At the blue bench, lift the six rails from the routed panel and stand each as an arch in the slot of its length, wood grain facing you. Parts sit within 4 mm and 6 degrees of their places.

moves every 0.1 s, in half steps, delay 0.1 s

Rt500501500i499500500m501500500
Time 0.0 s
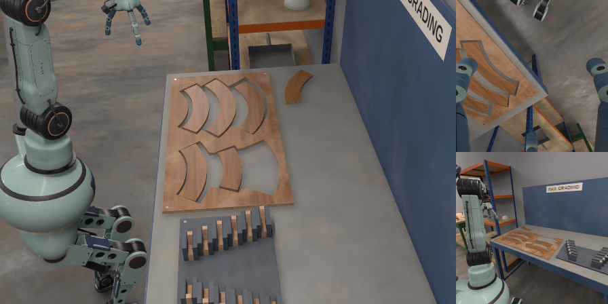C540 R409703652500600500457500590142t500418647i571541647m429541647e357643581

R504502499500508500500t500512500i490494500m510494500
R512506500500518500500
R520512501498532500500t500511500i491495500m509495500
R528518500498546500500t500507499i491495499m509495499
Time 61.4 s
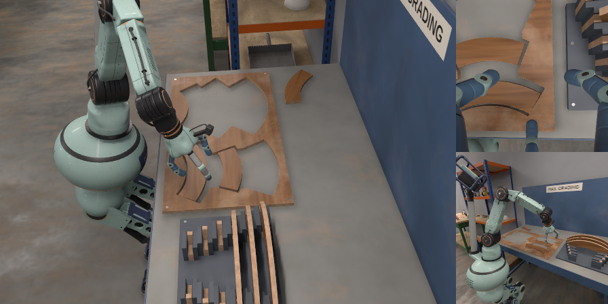C540 R468748531529595507453520414092t500446646i547527646m453527646e417650599

R480522602494498537500
R479522598493498535500
R482518580494498527500
R487514559495498519500
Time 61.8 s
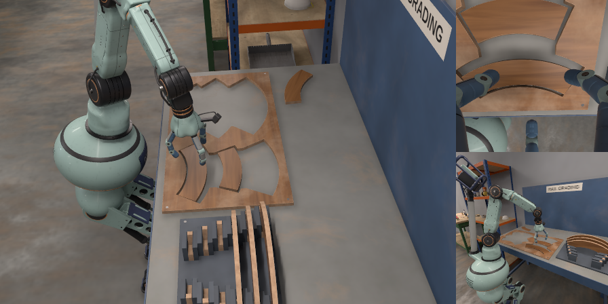C540 R463753551505600501452503413092t500446646i547527646m453527646e414647612

R493508532498498511500
R498502511
hold
hold
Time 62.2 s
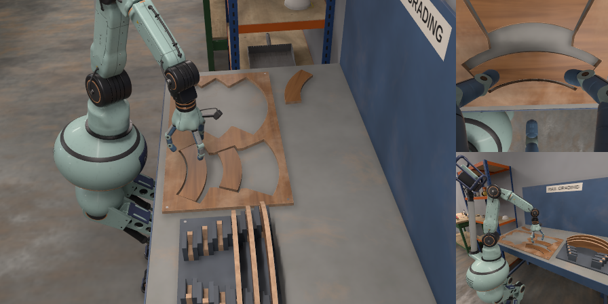C540 R462754555500600500452500412092t500446646i547527646m453527646e413646614

R514528502500498500500
R529556502500496500500
R533566501500496502500
R531562501500496500500
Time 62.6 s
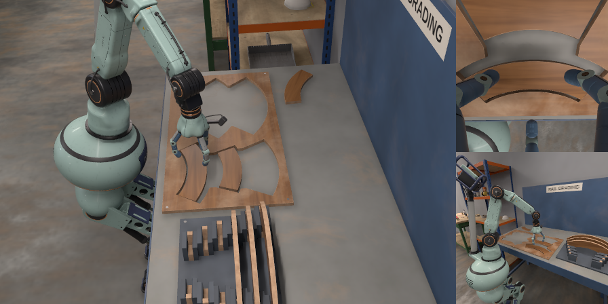C540 R466764556499600500454499411092t500446646i547527646m453527646e419649608

R520556501
R510550500
R504536499
R502524500
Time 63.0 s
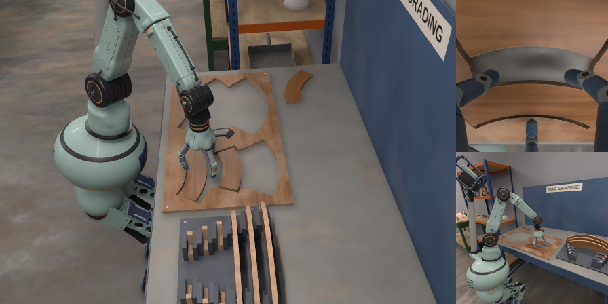C540 R469774556499600500455500411092t500446646i547527646m453527646e425652603

R506512501
R512504502
R514502502t500500501
R516502501m504498501
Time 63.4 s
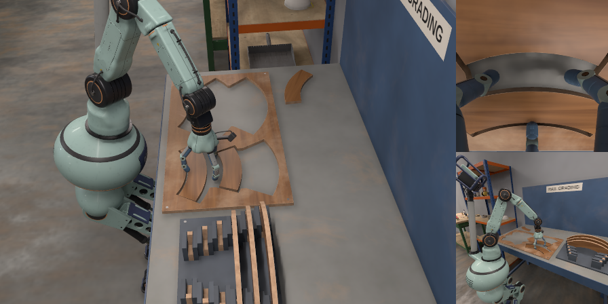C540 R471776556499600500455499411095t500446646i547527646m449529646e427653602

R516502501m505497501
R516502499m507496501
Rm507495501
R502500500m508495501
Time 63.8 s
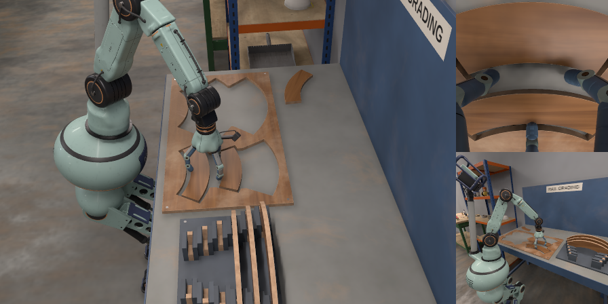C540 R474775556499600500455499411094t500446647i547527646m450529646e428654602

R490496500m508495501
R480494499
R484494501m505497500
Rm499501500
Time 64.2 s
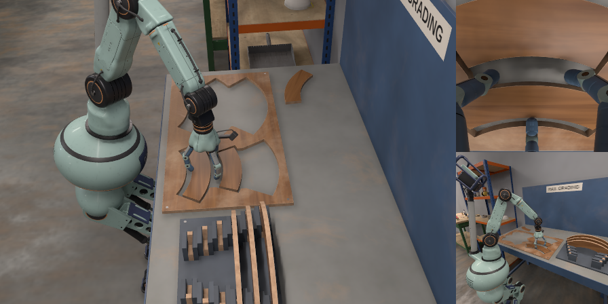C540 R471774556500600500455500411089t500446647i547527646m457524647e426652603

Rm496502500
hold
Rm497502500
R498500498
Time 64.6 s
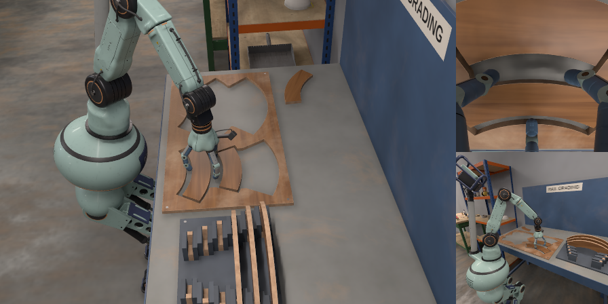C540 R471774556500600500455500411092t500446647i547527646m454526647e426652603

R498502498
R498508498
R498512500
R500514500
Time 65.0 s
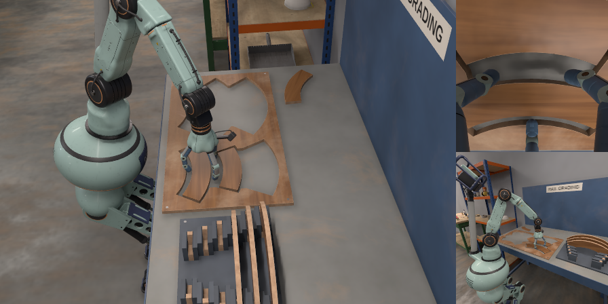C540 R470776556500600500455500411092t500446647i547527646m454527647e427653602

R500514500
R500510500
hold
hold
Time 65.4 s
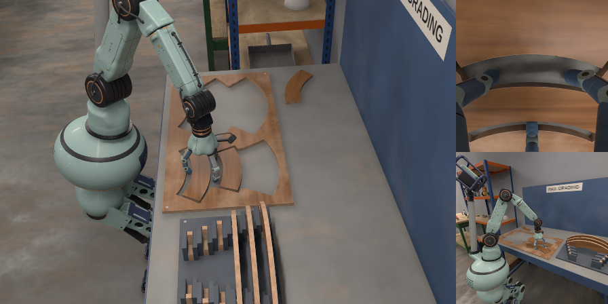C540 R471778556500600500455499411091t500446647i547527646m455526647e428653602

Rt500505500i495497501m504498500
R500500500
Ri495497500
Rt500505500i496498500m500499500
Ri496498500m499500500
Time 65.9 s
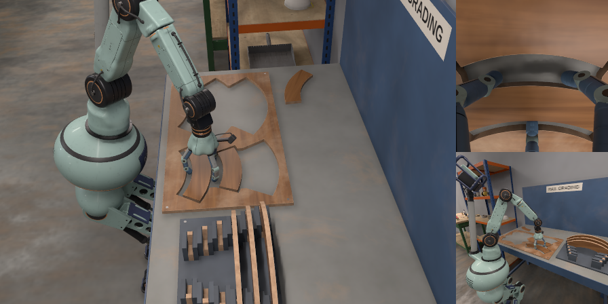C540 R471778556500600500455500411083t500450647i542524647m456526647e428653602

Rt500505500i496498500
Rt500505500i496497500
Rt500505500i495497500
Rt500505500
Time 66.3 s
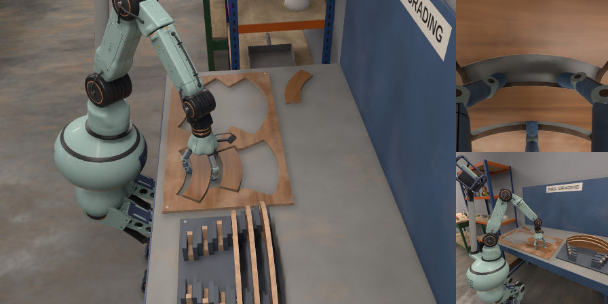C540 R471778556500600500455500411076t500456647i538522647m456526647e428653602

Rt500505500i495497500
Rt500501500i495497500
R500502500i495497500
Rt500502500i499500500m501499500
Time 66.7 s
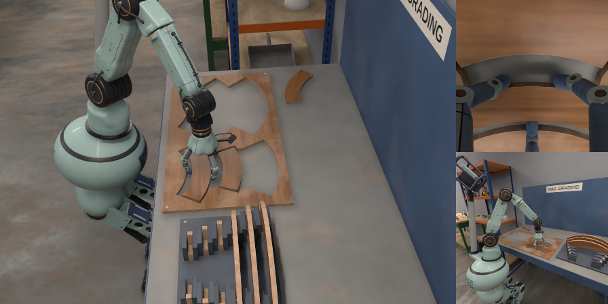C540 R471778556500600500455500411071t500460647i533518647m455526647e428653602

Rt500508498i493496498m508495499
Rt500513497i486493496m515492498
Rt500515496i482490494m520489497
Rt500511497i485494495m520488497
Ri488499496m519489497
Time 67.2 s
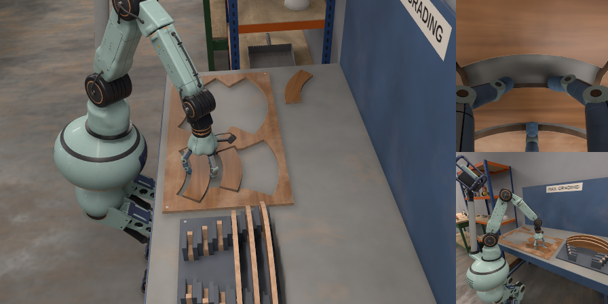C540 R471778556500600500455500411060t500467646i527511645m456526646e428653602

Ri490503498
Ri489504498m518488497
Ri489505498
R502500500500498500500
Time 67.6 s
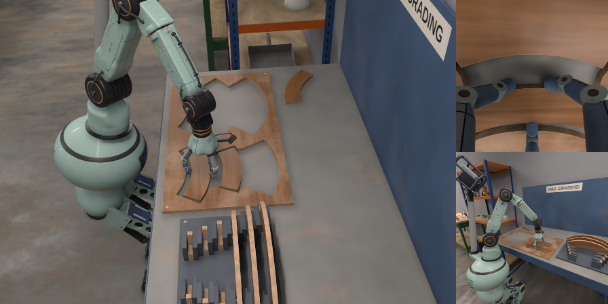C540 R471778556500600500455500411059t500468645i526511645m455526646e428653601

R508496501500494500500i488505497m519487497
R512488500500494500500
R506476501
R500464502
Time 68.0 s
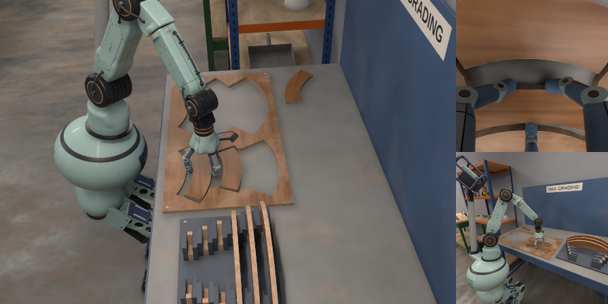C540 R472775556499600500458499409059t500469645i525513645m453526647e427653602

R500454500t500505499i489504498
R500448490502500498500
R502440475503500491500
R504442451502500486500
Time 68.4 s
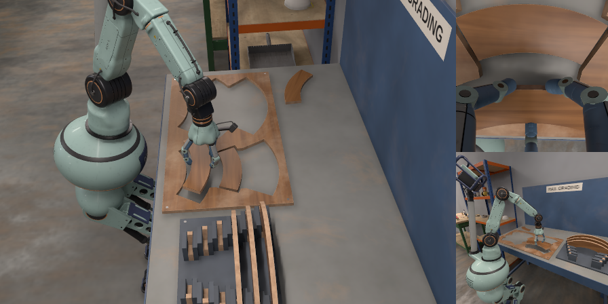C540 R473764554503600501458502409059t500469645i524514645m453525647e422650606

R508448422502502477500
R509454405504502471500t499504498i490504497m521489496
R509452403505502467500
R507452404505502465500
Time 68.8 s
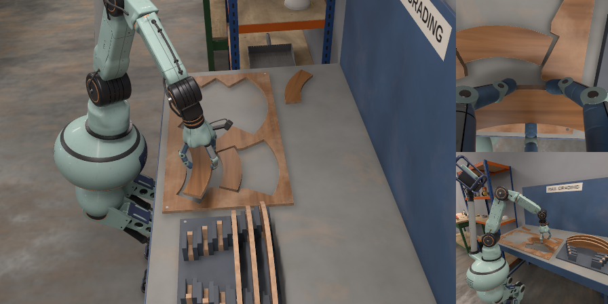C540 R475751532527596504459515410059t500469645i524514645m453526646e420651599

R505458404502502463500
R505462406502502463500
R506468410502502463500t499503500i491503498m522490497
R507476414502502463500
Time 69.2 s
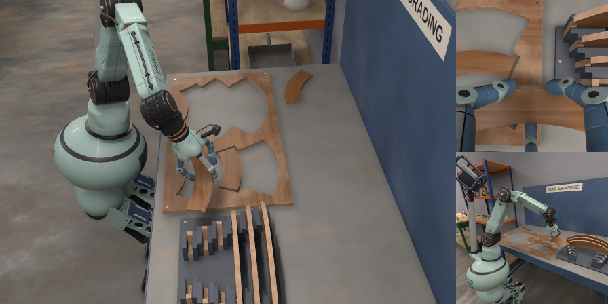C540 R477744514549587506463527411059t500469645i524515645m453526646e419655586

R505480416502500461500
R504484420502500461500t499503499
R504488424504500461500t499503499
R505492428502502463500t499503499
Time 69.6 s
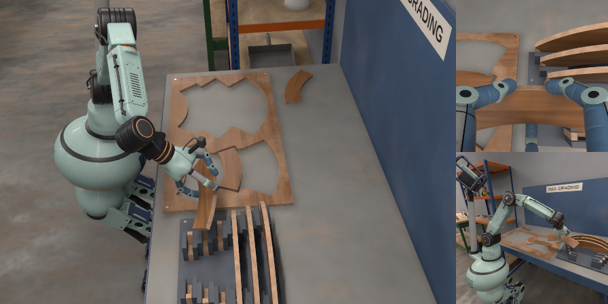C540 R479739494574567508474541412060t500469645i524515645m453527646e417662570

R505494430502502461500t499503499
R504496435502500461500t499503499
R502498435500502462500t499503499
R502500435500502462500t499503499
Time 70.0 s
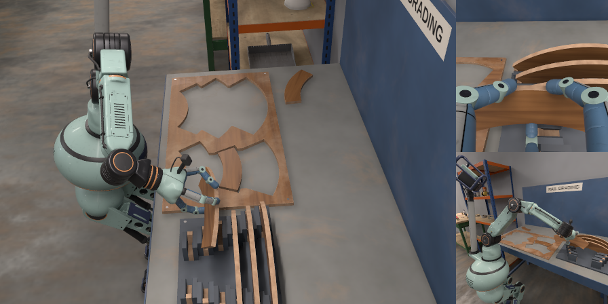C540 R481738479590543508485547413059t500470645i524515645m453527646e414673556

R502502435500502462500t499503499
R502504439498504462500t499503499
R503504443498504462500t499503499
R503508445498504464500t499503499
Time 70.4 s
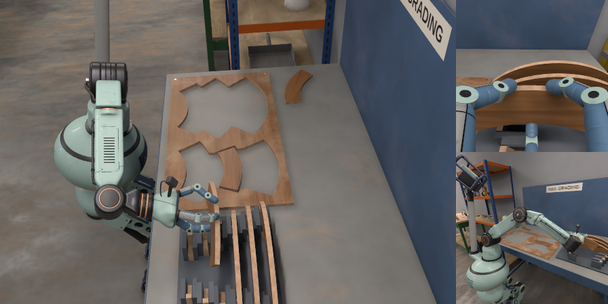C540 R482738468598519507496549413059t500470645i524515645m453527646e412689543

R501514445499504466500t499503499
R502520451498504474500t499503499
R504526461m522490497
R504522475499502496500
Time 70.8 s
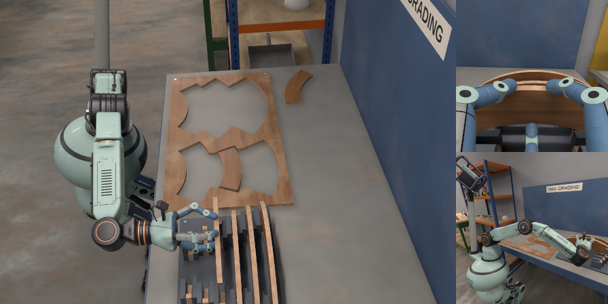C540 R482742457600502505503548412059t500470645i524515645m453527646e410706534

R502510489
hold
Rt499502500
Rt499502500
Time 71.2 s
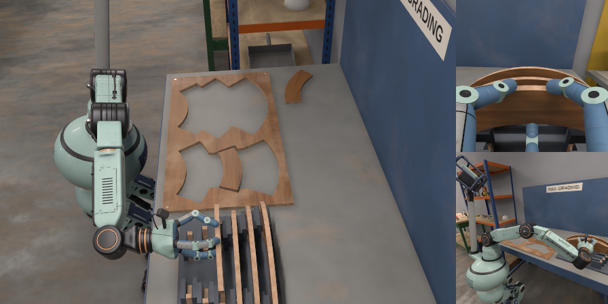C540 R483743456600501504503548412060t500470645i525515645m453527646e410709533

R500502500
R502508500502502500500t499503499
R502512502t499503499
R502510502t499503499
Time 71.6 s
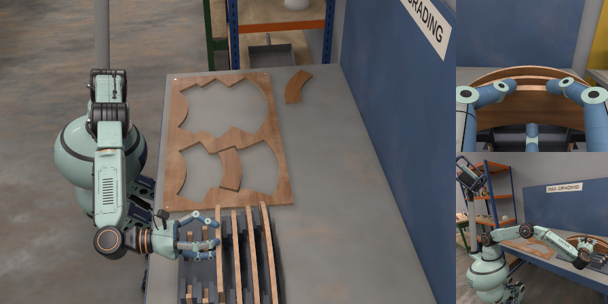C540 R483745456600501503502549413059t500470645i525515645m453527646e410709533

R500510500t499502499
R500510500t499502499
R500512500t499502499
R500512500t499503499
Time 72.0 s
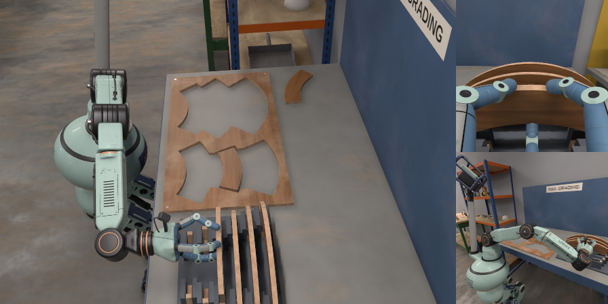C540 R483747456600501503502549413060t500470645i525515645m453527646e410710533

R500510500
R500508500
R500510500t499502500
R500510500t499502500
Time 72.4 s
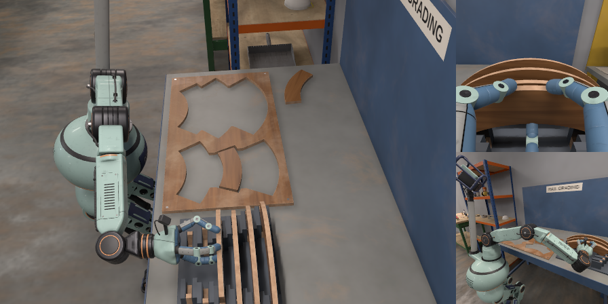C540 R483750456600501503502549413060t500470645i525515645m453527646e410712532

R500510500
R500510500t499503499
R500510500t499503499
R500510500t499503499
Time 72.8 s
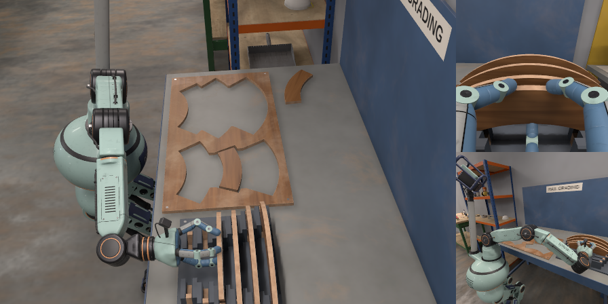C540 R483752456600501503502549413059t500470645i525515645m453527646e410713532

R500510500t499502499
R500510500t499502499
R500510500t499502499
R500510500t499503499
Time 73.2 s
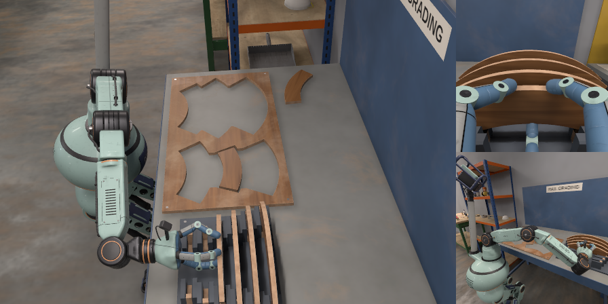C540 R483754456600501503502549413060t500469645i525515645m453527646e410715532

Rt499503499m522489496
R500500500t499503499m522488496
Rt499503499m521489496
R500500500t499503499
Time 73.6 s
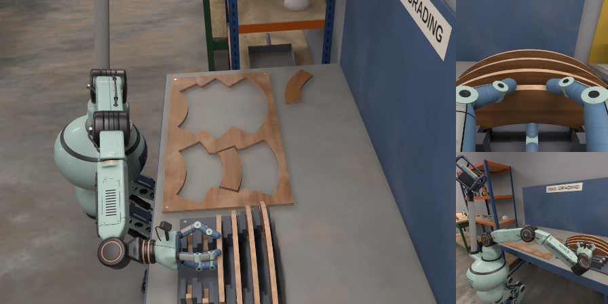C540 R483754456600501503502549413060t500469645i525514645m454527646e410715532

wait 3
Rt499502500i494500499m514493499
R494500501t500501500i498500500m503498500
R478498499t500498500i501501500m499501500
R462492500t500496500i503502500m497502500
R450464504500498500500t500490500i508506500m495503500
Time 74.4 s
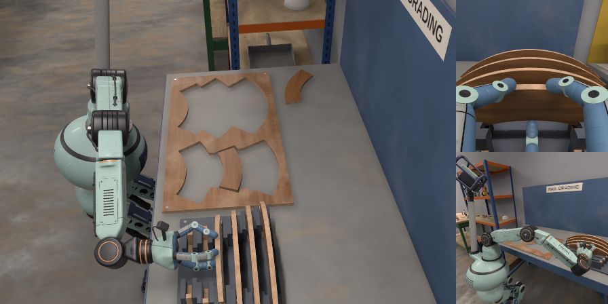C540 R477752456600501503502549413064t500466645i527515645m452528646e408713531

R452436514496494503500t500480501i520511501m489506500
R467430548489480510500t500482501i518511501m493504500
R488440581482466517500m499501500
R507452598479458520500m505497500
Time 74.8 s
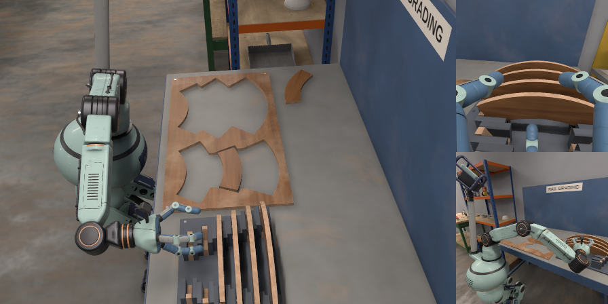C540 R471740466598508516511543410096t500448646i544526646m444532646e405700536

R521462606481456519500t500498500i503501500m508495500
R533474606480456517500m507496500
R543484607480454515500
R551492603482456515500
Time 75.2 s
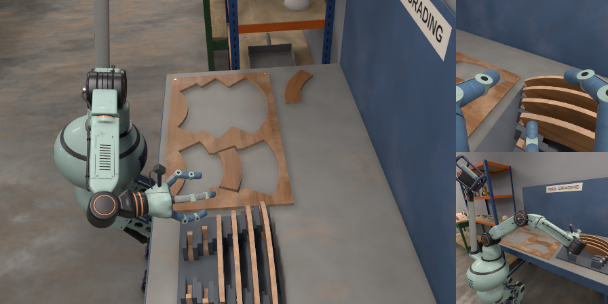C540 R477734489587524543535532412093t500446646i547526646m452528646e412688543

R559498602482456513500
R561500602481458511500
R563504601483458511500
R562506600483458511500
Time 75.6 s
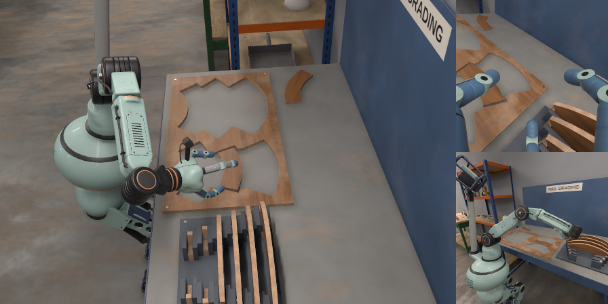C540 R491734515564540566562524425092t500446646i547526646m453527646e423682552

R562506598483460509500
R560506598481462507500
R560508598481462507500
R560508600481462507500
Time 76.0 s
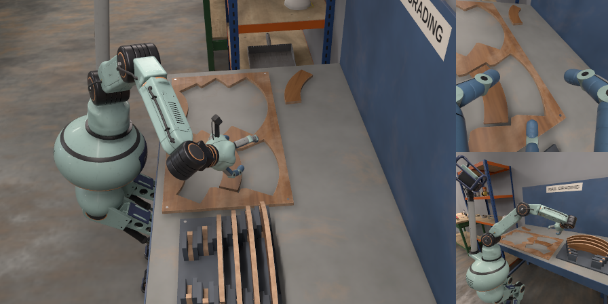C540 R504736537541553575580518443092t500446646i547526646m453527646e434679562

R558508600483462505500
R556508600483464505500
R557508602481464505500
R555510603480464503500
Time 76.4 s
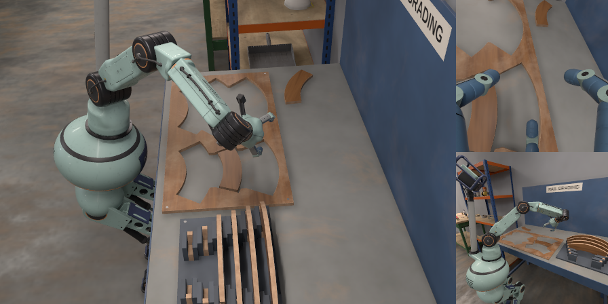C540 R516739560517565574593515466092t500446646i547526646m453527646e445678573

R555510603480464501500
R553510605480466501500
R549510604480468501500
R549510604480468499500
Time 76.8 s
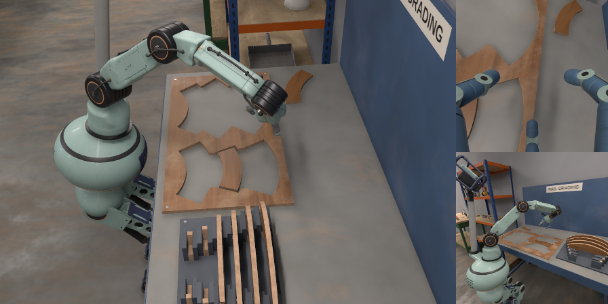C540 R525741580500575567598512486092t500446646i547526646m453527646e453678586

R547510606479468497500
R545512608479468497500
R545512608479468495500
R543514609479468493500
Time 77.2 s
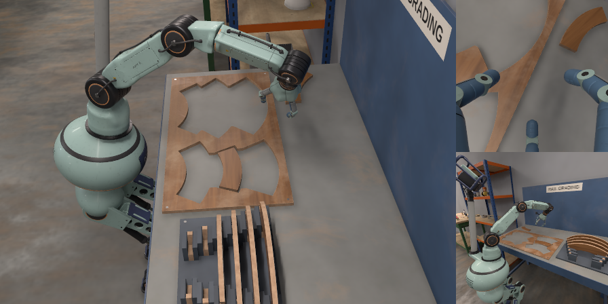C540 R536744607485586550599509513092t500446646i547526646m453527646e461681599

R540512609479470493500
R538512611478472491500
R538514611478472489500
R534514612480472487500
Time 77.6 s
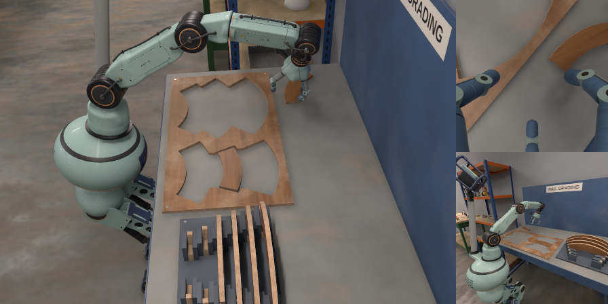C540 R544747628482593533595507531092t500446646i547526646m453527646e468686614

R532516610480472487500
R530516611479472485500
R530516615479472483500
R525516609479474481500
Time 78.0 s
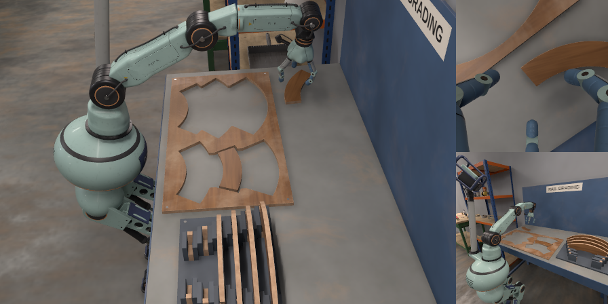C540 R550751652488598514586504550092t500446646i547526646m453527646e472695631

R523516606481476481500
R516514589485480482500
R512512565488486488500
R507504533495492493500
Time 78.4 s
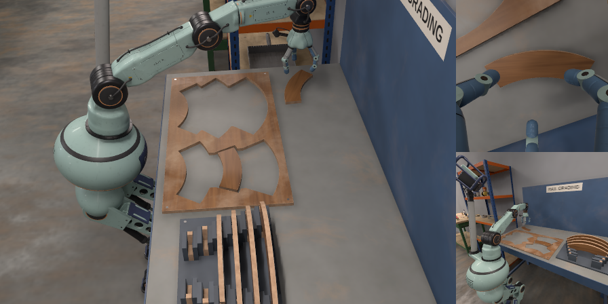C540 R554754673499600500577501563092t500446646i547526646m453527646e473703645

R504502512
R500498500
hold
R498504500
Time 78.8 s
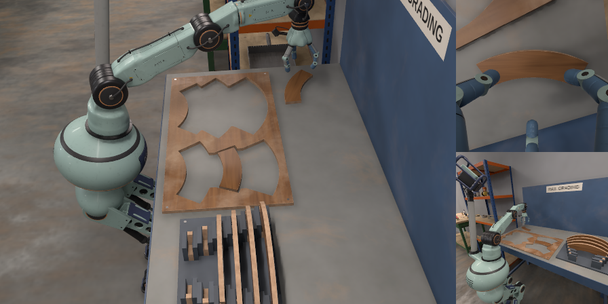C540 R554754673500600500577500564092t500446646i547526646m453527646e473704646

R492526503
R483550507500498500500
R477560510
R479560509500498500500
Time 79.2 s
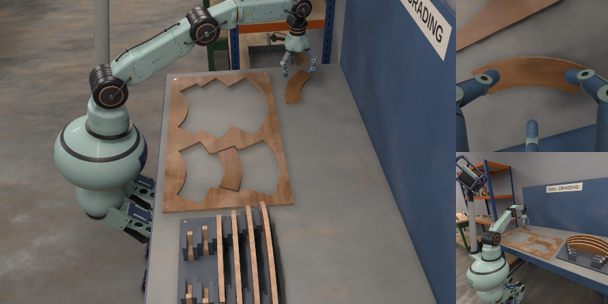C540 R551763674500600500576500565092t500446646i547526646m453527646e469695645

R487554506
R492550503
R498542500
R500536500
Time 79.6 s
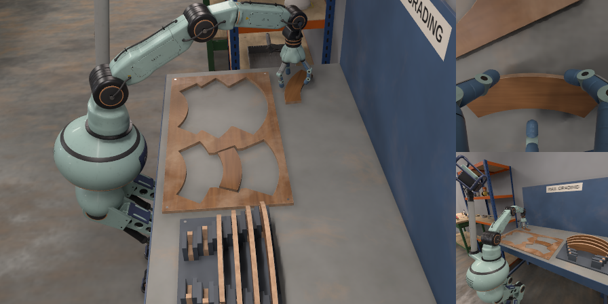C540 R549775675500600500576500565092t500446646i547526646m453527646e469695645

R500526500
R500518500
hold
Ri500501500
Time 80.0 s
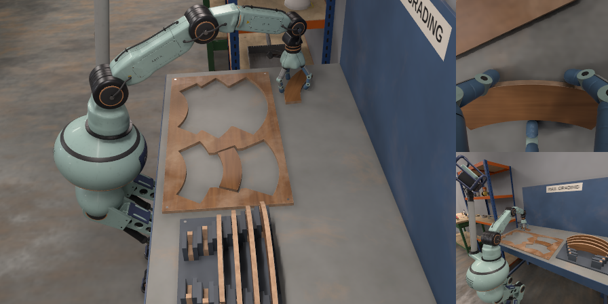C540 R549778675500600500576500565092t500446646i547527646m453528646e469696645

R500504500
hold
Rt500505500i494497500m506496500
R500502500t500512500i489494500m511493500
Rt500512500
Rt500512500i489494500m511494500
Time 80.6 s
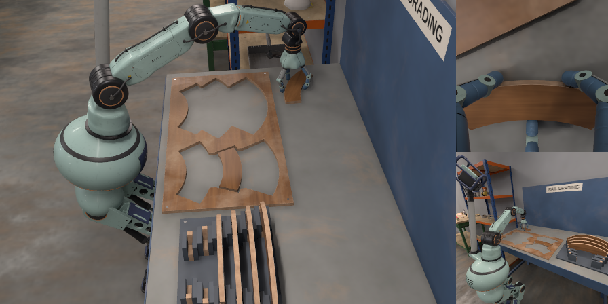C540 R549778675500600500576500565076t500455647i539522646m459524646e469696645

R500500500t500500501i497499500m501500500
Rt500504499i494498499m508495499
R500502500t500508498i489495498m515490497
Rt500513496i484493496m520487495
Rt500512498
